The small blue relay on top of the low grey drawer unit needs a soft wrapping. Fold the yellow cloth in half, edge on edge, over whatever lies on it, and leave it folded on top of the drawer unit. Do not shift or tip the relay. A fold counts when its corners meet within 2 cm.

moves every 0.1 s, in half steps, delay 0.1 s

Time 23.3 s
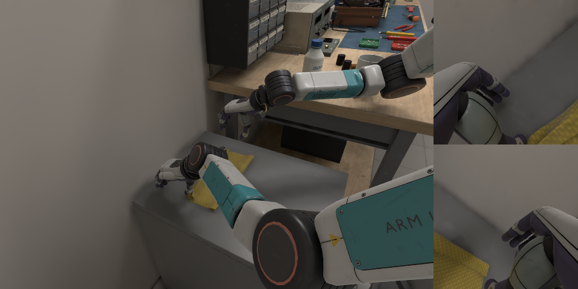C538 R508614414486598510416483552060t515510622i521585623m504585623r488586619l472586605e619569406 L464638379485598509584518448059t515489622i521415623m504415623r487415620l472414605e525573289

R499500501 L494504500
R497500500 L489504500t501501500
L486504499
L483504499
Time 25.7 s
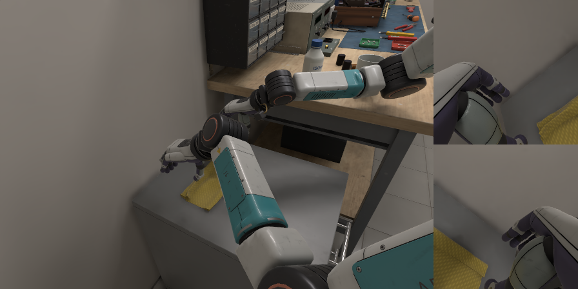C538 R508614414485598510416483552060t515510622i521585623m504585623r488586619l472586605e618570406 L474613370485598509584518449060t515490622i521415623m504415623r487415620l472414605e523575272

hold
hold
hold
L494502479
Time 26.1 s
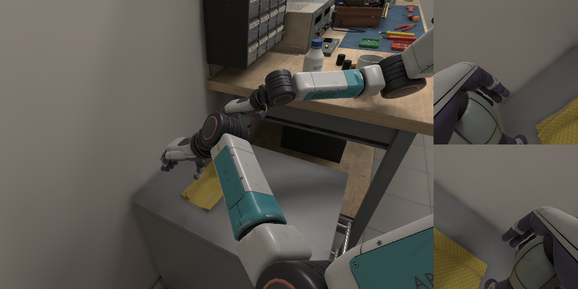C538 R508614414485598510416483552060t515510622i521585623m504585623r488586619l472586605e618570406 L474613371485598509584518448060t515490622i521415623m504415623r487415620l472414605e523575273

L486504453
L480504434
L477506426
L479506427e493490430
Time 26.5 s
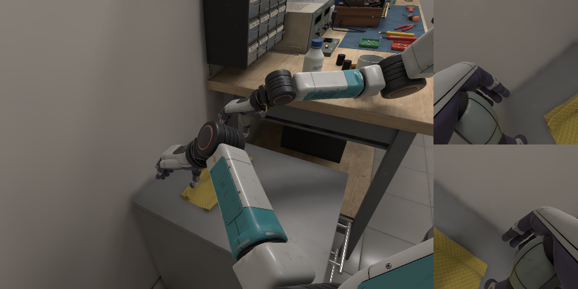C538 R508614414485598510416483552060t515510622i521585623m504585623r488586619l472586605e618570406 L471614362485598509584518448060t515490622i521415623m504415623r487415620l472414605e522575265

L481506433e494486438
L482504446e496488452
L489502461
L494502479
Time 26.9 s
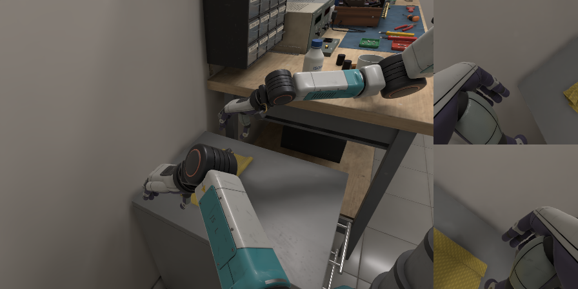C538 R508614414485598510416483552060t515510622i521585623m504585623r488586619l472586605e618569406 L467615348485598509584518448060t515490622i521415623m504415623r487415620l472414605e521572252

hold
hold
L501498501
hold
hold
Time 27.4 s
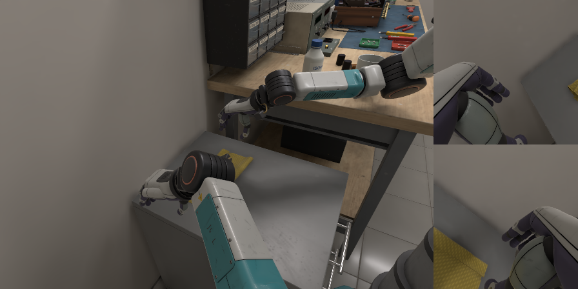C538 R508614414485598510416483552060t515510622i521585623m504585623r488586619l472586605e618569406 L466616345485598509584518448060t515490622i521415623m504415623r487415620l472414605e521572249

L501498499
L500498497
hold
R501498499
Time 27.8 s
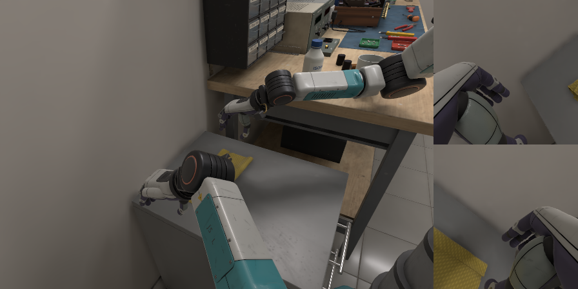C538 R508614414485598510416483552060t515510622i521585623m504585623r488586619l472587605e619569406 L466615345485598509584518448060t515490622i521415623m504415623r487415620l472414605e521572249

hold
L499500499
hold
hold
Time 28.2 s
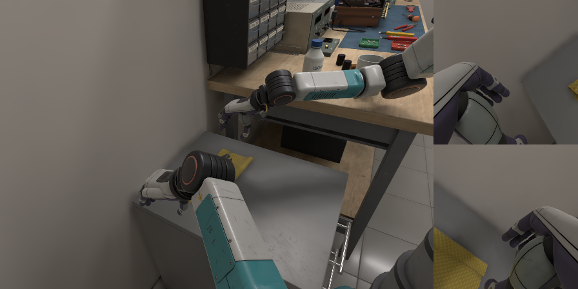C538 R508614414485598510416483552060t515510622i521585623m504585623r488586619l472587605e619570405 L466615345485598509584518448060t515490622i521415623m504415623r487415620l472414605e521572249

hold
hold
hold
hold
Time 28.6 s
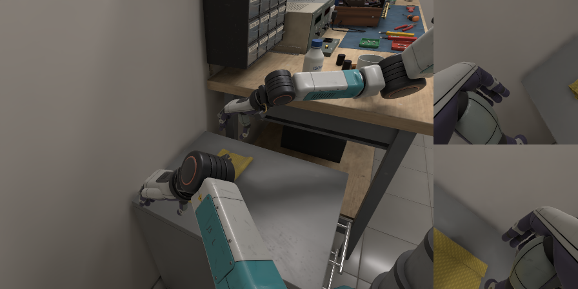C538 R508614414485598510416483552060t515510622i521585623m504585623r488586619l472586605e618570406 L466615345485598509584518448060t515490622i521415623m504415623r487415620l472414605e521572249

hold
hold
hold
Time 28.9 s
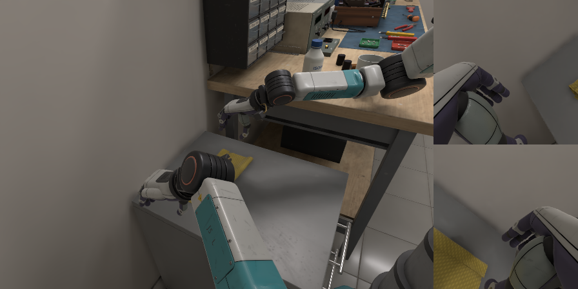C538 R508614414485598510416483552060t515510622i521585623m504585623r488586619l472587605e618570406 L466615345485598509584518448060t515490622i521415623m504415623r487415620l472414605e521572249

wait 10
R503498500
hold
R500500500
R501500501
done
